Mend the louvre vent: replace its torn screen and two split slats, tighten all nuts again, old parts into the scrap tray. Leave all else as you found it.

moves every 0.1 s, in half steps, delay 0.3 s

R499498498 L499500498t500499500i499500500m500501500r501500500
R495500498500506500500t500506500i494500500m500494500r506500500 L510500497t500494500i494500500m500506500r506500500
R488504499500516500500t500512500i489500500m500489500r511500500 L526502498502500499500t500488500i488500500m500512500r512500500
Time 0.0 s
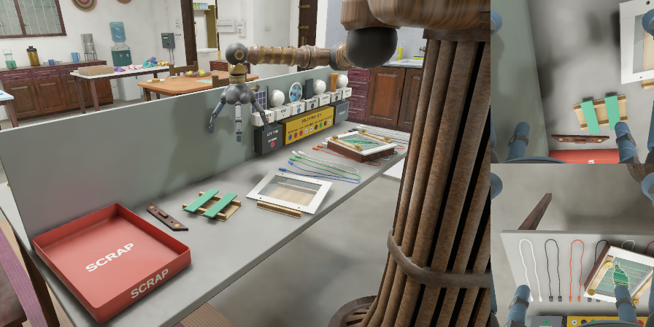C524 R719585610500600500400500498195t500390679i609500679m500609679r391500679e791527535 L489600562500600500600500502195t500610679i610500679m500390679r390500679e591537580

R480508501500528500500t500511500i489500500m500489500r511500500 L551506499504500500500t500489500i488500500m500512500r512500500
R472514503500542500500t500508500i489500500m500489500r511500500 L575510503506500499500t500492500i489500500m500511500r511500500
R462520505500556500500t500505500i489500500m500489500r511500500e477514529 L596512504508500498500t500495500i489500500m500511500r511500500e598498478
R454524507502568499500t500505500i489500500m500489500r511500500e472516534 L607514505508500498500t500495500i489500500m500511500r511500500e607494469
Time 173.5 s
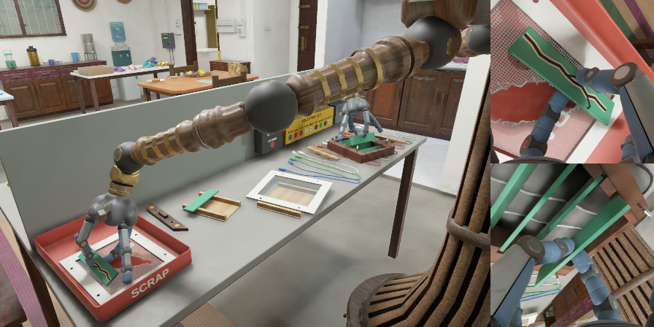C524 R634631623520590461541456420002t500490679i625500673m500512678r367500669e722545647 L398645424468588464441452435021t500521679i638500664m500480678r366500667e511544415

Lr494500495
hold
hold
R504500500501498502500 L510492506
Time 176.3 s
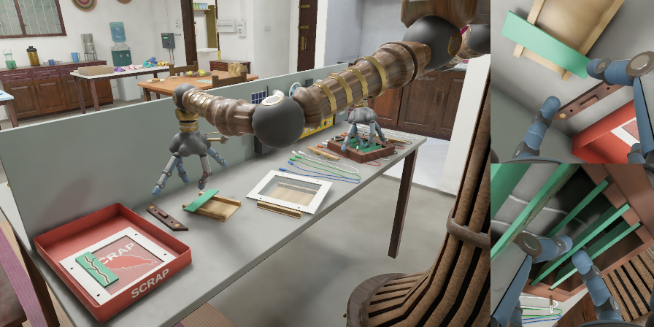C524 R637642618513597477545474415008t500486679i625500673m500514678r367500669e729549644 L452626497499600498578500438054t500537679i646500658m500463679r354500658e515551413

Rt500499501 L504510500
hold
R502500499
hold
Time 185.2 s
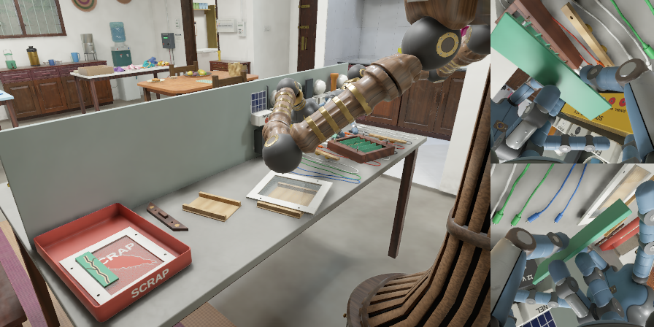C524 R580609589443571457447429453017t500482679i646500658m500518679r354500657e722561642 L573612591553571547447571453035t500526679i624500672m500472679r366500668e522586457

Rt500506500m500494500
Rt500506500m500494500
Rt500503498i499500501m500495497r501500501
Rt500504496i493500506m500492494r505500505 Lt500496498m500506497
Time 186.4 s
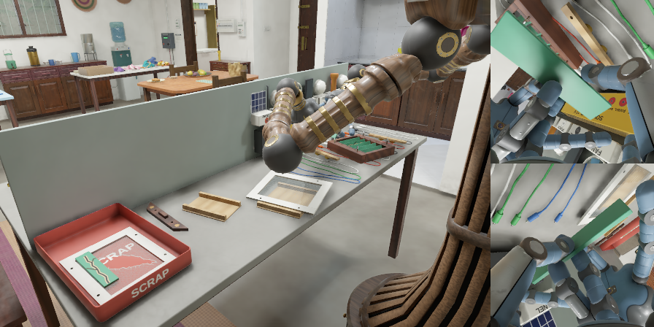C524 R580609589443571458447429453001t500490680i634500667m500511680r365500667e722561642 L573612591553571547447571453039t500529679i624500672m500470679r366500668e522586457

Rr503500502 L470462479i514500490m500497500r491500493
L460448469i510500492r494500495
L454434461501502502500r497500497
R502498499 L456428461502504504500t500496500i504500497m500503500r498500498e473454478
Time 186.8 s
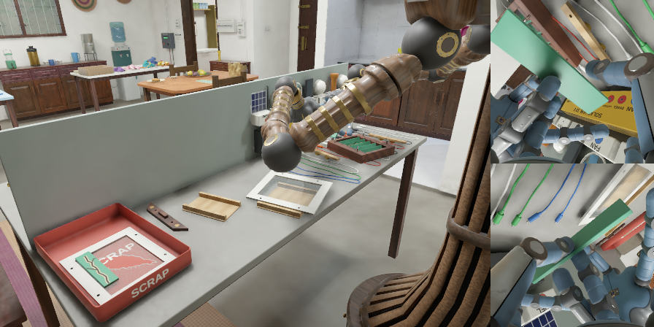C524 R580609589443571458446429454001t500490680i627500671m500511680r370500670e722561642 L571609590553571547447571453053t500536679i635500666m500464679r361500663e521585456

R513500512502496499500 L475454477t500490500m500509500r498500498
R529502526506492499500 L496484496499504503500t500487500i501500499m500512500
R546502547512484496500 L510502506500506504500t500487500m500513500
R562502565516476496500 L513504509501506506500t500488499m500513499
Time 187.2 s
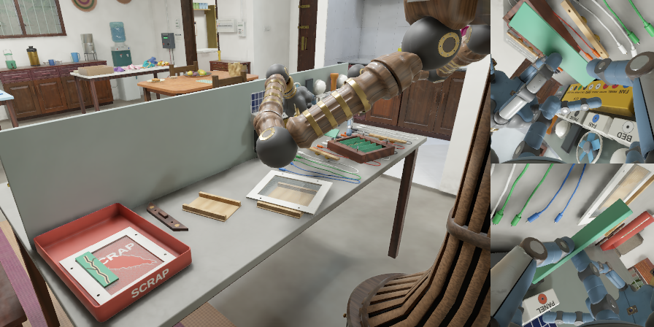C524 R580609589443571458446429454001t500490680i625500672m500511680r372500671e722561642 L561596583552571547446570454053t500536679i645500658m500464679r357500660e516578450

R571502576518472496500e538456505 L517504512503508510500t500496498i499500501m500506498r498500498
R579504582518470496500e536454505 L521506514504510512500t500498499i501500500m500503499r497500497
R579504583517468494500e535460503 L525508519503514514500t500499500m500501500
R578504584517468494500e528464502 L529510522504516516500t500496499i497500502m500505498r499500499
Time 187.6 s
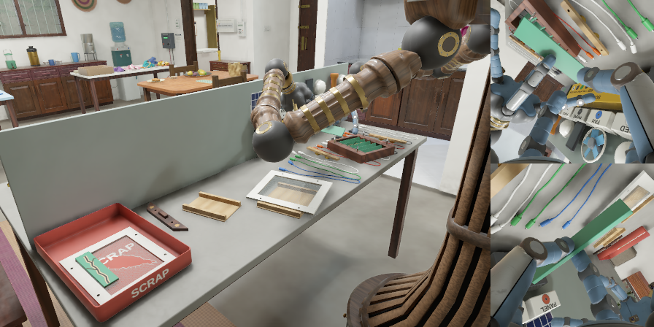C524 R589610599450575457451434443001t500490680i625500672m500511680r372500671e729556642 L562595583552573545442569456022t500520679i646500658m500478679r357500660e515576452

R578504584515466495500e523466502 L533510526503518519500t500499500i499500500m500501500r496500497
R579504583514466493500e519468502 L538512528504520521500m500501500
R580504585513466494500e513470503 L542514535504522522500t500498499i502500499m500504498r500500499
R579504583513464494500e506472504 L548516539505524524500t500501500i506500495m500499500r498500498
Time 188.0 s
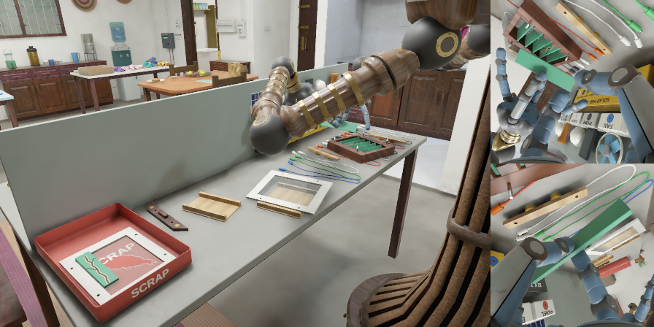C524 R607611617462582457465444425001t500490680i625500672m500511680r372500671e738547642 L566597587548577542431563464015t500517678i644500659m500482678r358500661e513573459

R578504584511464495500e504472504 L553518543504528525500t500498499i503500497m500503499r502500501
R578504584510464493500e496476506 L556522546502530526500t500498499i497500502m500503499r506500505
R578506584508464494500e493474508 L561524550503534528500i493500506r508500506
R577504582507464492500 L565524555501538529500i492500506r507500506
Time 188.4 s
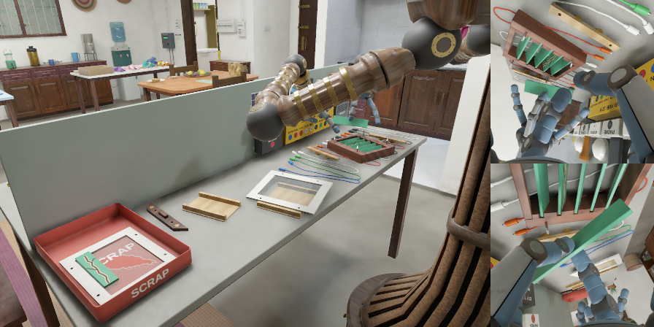C524 R625613636476587457484453413001t500490680i625500672m500511680r372500671e743541642 L575600595541583537416551479011t500516678i643500661m500485677r356500659e511567474

R579504582505464493500 L571526556499542530500t500503502i505500495m500497502r493500495
R579504582505464493500e483480511 L574528559499544530500t500499500i504500497m500501500r495500497e545454632
R579504583504464494500e478476513 L579528564499548530500i498500502m500502499r503500502e561452637
R576504581503464492500e473480513 L580530567497550530500t500500501i503500497m500499501r497500497e578452638
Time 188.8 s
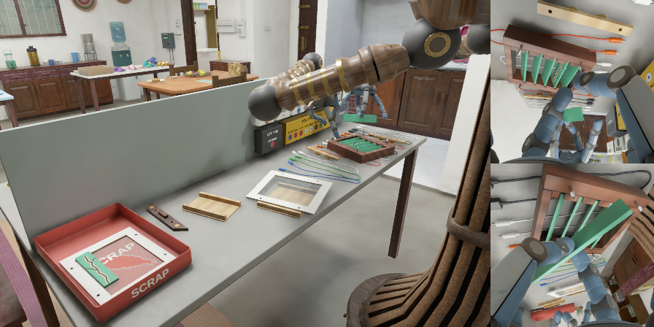C524 R642614654491590457507457410001t500490680i625500672m500511680r372500671e744536643 L588606606532591527406533503007t500514677i638500664m500488676r363500664e513559498

R568504573501468493500e470486512 L582532566494550528500t500502502i504500496m500496503
R558502563501472493500e471490510 L582530566493552526500
R546502548502478495500e472492512 L575530561488556526500m500498501
R531502531501484497500 L567530554486560525500
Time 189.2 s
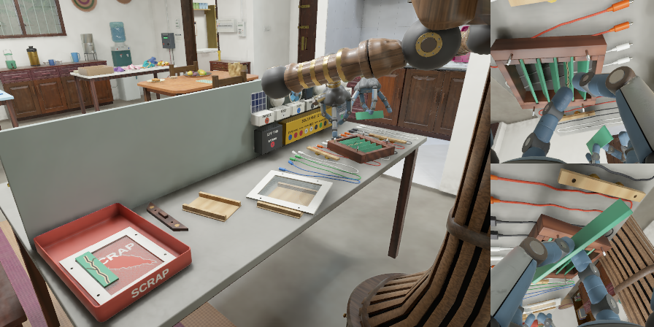C524 R660615672506590458529458414001t500490680i625500672m500511680r372500671e741532644 L605614620519597516408512538007t500514677i640500663m500488676r360500663e527548527

R516500514501492497500 L554548542484554512500
R506496504 L542564530485542496500
L522564513487530491500
L506546499491520491500
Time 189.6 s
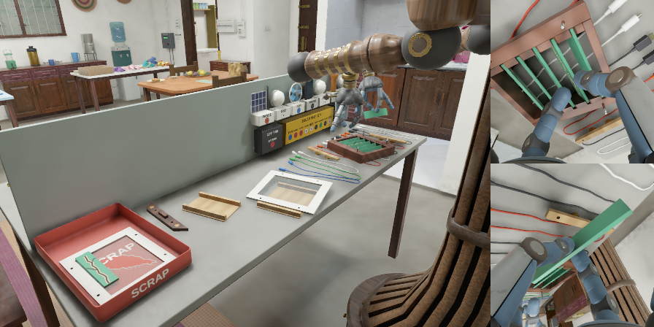C524 R671617684515590459542456421001t500490680i625500672m500511680r372500671e738530646 L621621634503600501431502573012t500516679i645500658m500484679r354500658e552541553

R498496496 L499524494495510494500
hold
hold
L499498498
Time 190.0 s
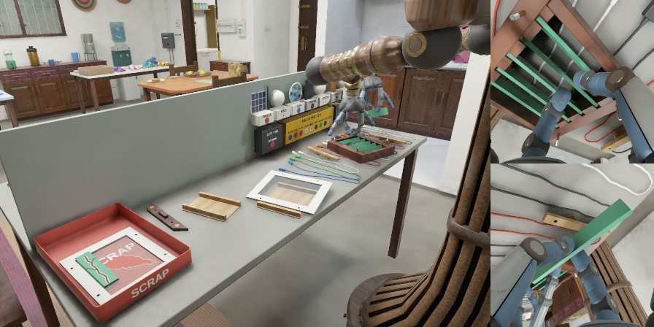C524 R672616685516590459543456421001t500490680i625500672m500511680r372500671e737530646 L627633638506599488452513587012t500516679i645500658m500484679r354500658e567547559

L499500498e509494504
L501510493
L504520487502500499500
L507528483
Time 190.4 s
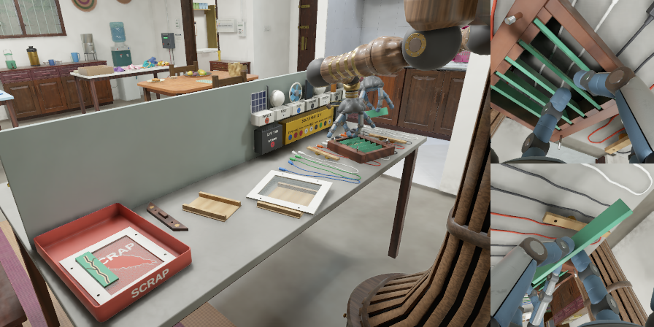C524 R672616685516590459543456421001t500490680i625500672m500511680r372500671e737530646 L627635638507599487453514587012t500516679i645500658m500484679r354500658e567548559

L507524483
L507524483
L506522486t500498500m500502500
L504512491t500495500m500505500
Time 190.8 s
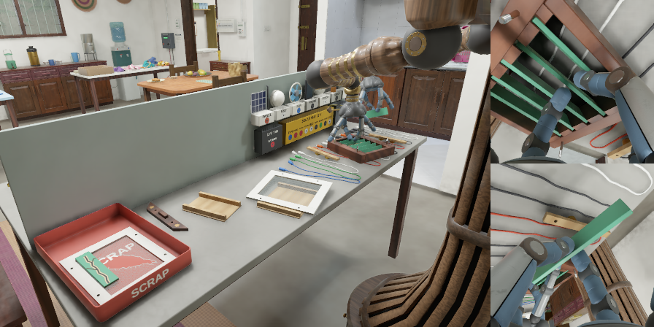C524 R672616685516590459543456421001t500490680i625500672m500511680r372500671e737530646 L628639636507599488454514587012t500516679i645500658m500484679r354500658e567549558

L500504496t500495500
Lt500495500m500505500
Lt500498499m500501499
Lt500497497i498500502m500506496r502500502
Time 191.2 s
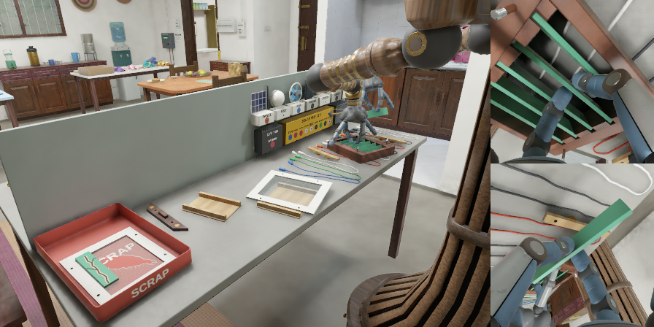C524 R672616685516590459543456421001t500490680i625500672m500511680r372500671e737529646 L629643634507599488453514587006t500512679i645500658m500487679r354500658e567552557

L499498498t500496497i494500505m500508495r508500506
L498492501497500499500i492500506
L496486504491500496500i492500506r508500506
L495482507485500492500i492500506r507500505
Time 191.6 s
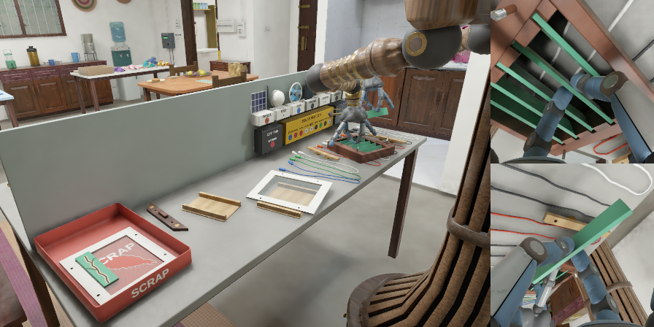C524 R672616685516590459543456421001t500490680i625500672m500511680r372500671e737530646 L629644634507599488453514587004t500511679i645500659m500487679r355500658e567553557

L494478510484500490500i493500505r507500505
L491470513488500495500i493500505r507500505
L490462516494500496500i493500505r506500504
L489460514i494500504r506500504e519474515
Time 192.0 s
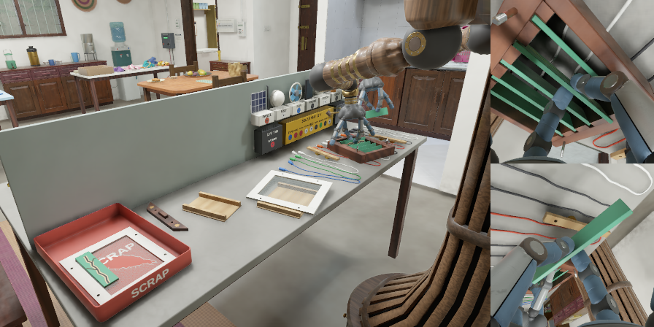C524 R672616685516590459543456421001t500490680i625500672m500511680r372500671e737530646 L628641635511597480454523586003t500510679i634500666m500488679r366500666e570552559

L490462512
L495474507
hold
hold
